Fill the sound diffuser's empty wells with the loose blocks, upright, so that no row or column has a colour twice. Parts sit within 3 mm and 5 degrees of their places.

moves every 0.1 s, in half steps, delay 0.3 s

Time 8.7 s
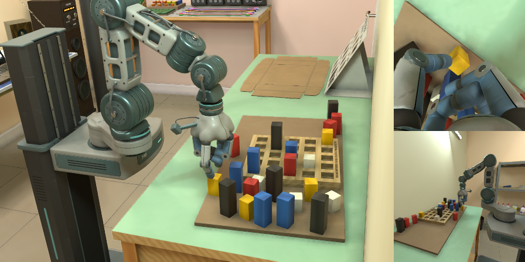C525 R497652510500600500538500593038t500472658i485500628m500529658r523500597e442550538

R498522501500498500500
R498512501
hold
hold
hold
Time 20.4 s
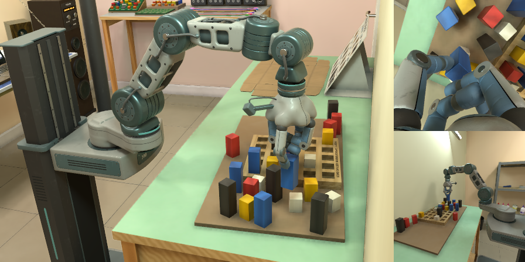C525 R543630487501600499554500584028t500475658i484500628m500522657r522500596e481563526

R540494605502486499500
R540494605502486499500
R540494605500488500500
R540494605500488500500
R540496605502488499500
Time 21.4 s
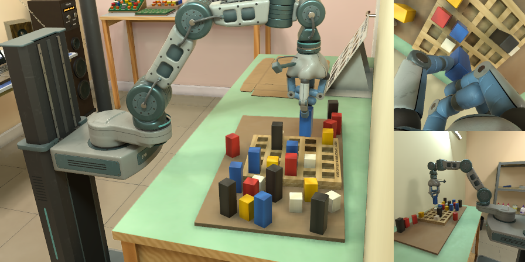C525 R565626542500600500534500594028t500475658i484500628m500522657r522500596e494563552

R525564568500492500500
R517570543502494499500
R508558519
R502538506
R501518502499500498500
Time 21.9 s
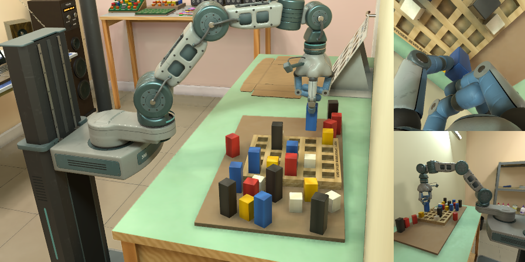C525 R573636564499600500526501597028t500475658i484500628m500522657r522500596e501567561

hold
hold
hold
R499498498
hold
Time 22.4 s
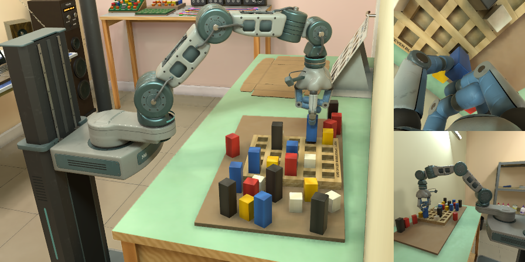C525 R574645567500600500525500597028t500475658i484500628m500522657r522500596e503569562

hold
R499498498
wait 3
R500500500
R498504501498498501500
R496508499
R496510501498498499500
R498512501
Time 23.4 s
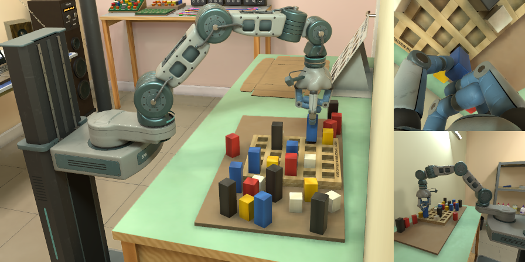C525 R574645566500600500525500597028t500475658i484500628m500522657r522500596e503569562

R500512500
R500512500
R500512500
R500510500
R500508500
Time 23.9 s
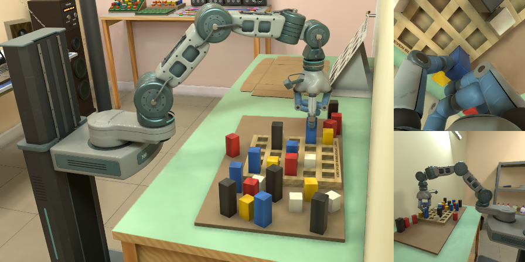C525 R573648566500600499523501597028t500475658i484500628m500522657r522500596e502569562

hold
hold
hold
hold
Rt500495500m500507500
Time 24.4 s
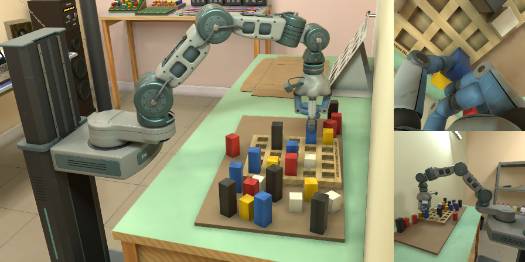C525 R573650566500600499523501597028t500475658i484500628m500522657r522500596e503569562

Rt500491500m500507499
Rt500488499
Rt500495500m500506500
Rt500502500m500502501
Rt500506500m500500501
Rt500505500
hold
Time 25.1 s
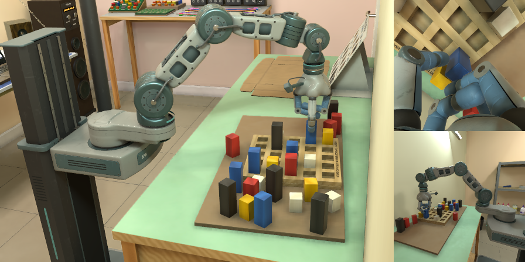C525 R573650566500600499523501597045t500465657i484500628m500530657r522500596e503569562

Rm500499500
hold
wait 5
R501478502502500499500
R505458509
R526460538499496490500
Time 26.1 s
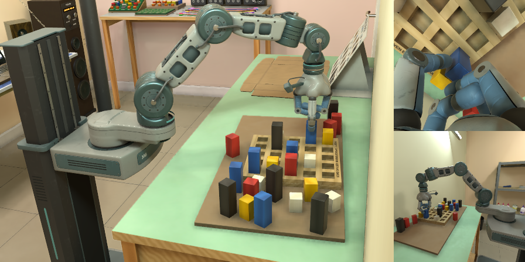C525 R573650566500600499523501597038t500471657i484500628m500529657r522500596e503569562

R549478571496490480500
R559490591495484476500
R558496589496484474500
R559498587496486474500
R559500587496486474500
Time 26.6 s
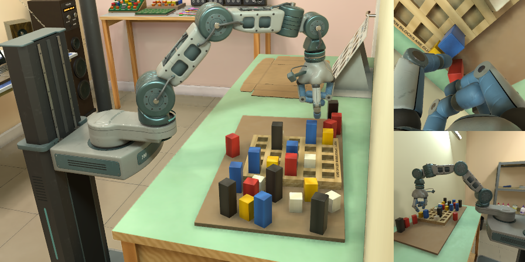C525 R580643576509600498519500598038t500471657i484500628m500529657r522500596e503569567

R554502582497486476500
R548500569499488477500
R536500550499490484500e506518521
R522500531499494490500
R510500514500498494500
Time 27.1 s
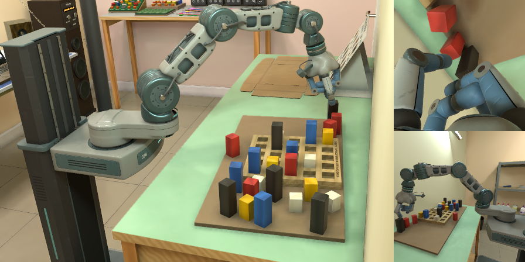C525 R596642598531595498505500600038t500471657i484500628m500529657r522500596e506573581

hold
R500500500
hold
R500502500
R498506499500506500500
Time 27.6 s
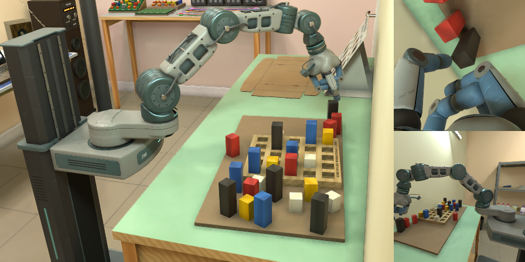C525 R600642604538593499502500600038t500471657i484500628m500529657r522500596e507575584

R497512497500512500500
R496520499500518500500
R496526499500520500500
R498526499500516500500
R499520498500512500500
R499512498
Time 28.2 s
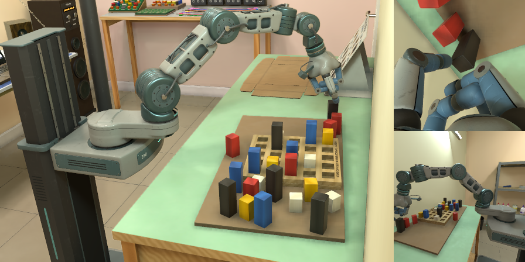C525 R600646604537593496512500599038t500471657i484500628m500529657r522500596e508576586

hold
hold
hold
Rt500505500m500494500
hold
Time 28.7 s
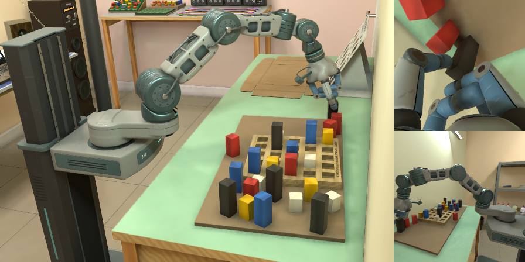C525 R599649603537593493519500598038t500471657i484500628m500529657r522500596e508577587

Rt500504500
Rm500497500
Rm500496500
Rt500502500m500495500
Rt500503499m500494499
Rt500504499m500493498
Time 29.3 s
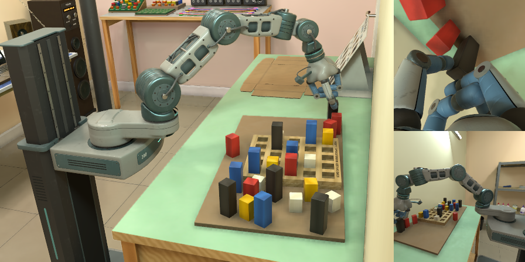C525 R599649603537593493519500598030t500475658i484500628m500524658r522500596e508577587

Rm500493497
Rt500505498m500493496
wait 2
R498476501
R496450499
R489424493
R482410482
R465414467500502500500
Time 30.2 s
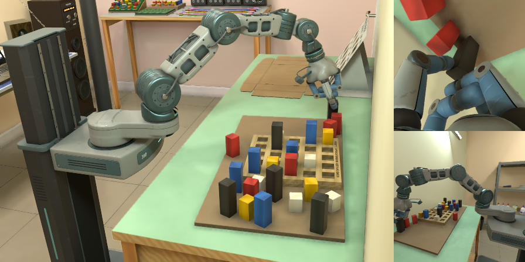C525 R599648603537593493519500598028t500476658i484500628m500522658r522500596e508577587

R449428455
R435452442500502500500
R428472434501504502500
R423486431499504502500
R421490432499504502500
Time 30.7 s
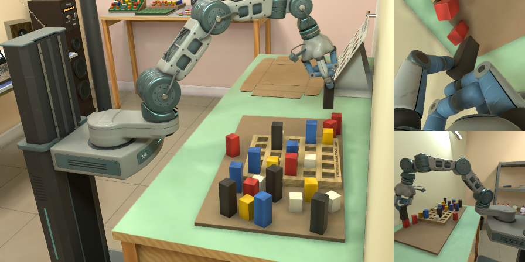C525 R591626596538592493519500598028t500476658i484500628m500522658r522500596e496564580

R421494432
R424504433501504502500
R433528439
R446554452
R469572472
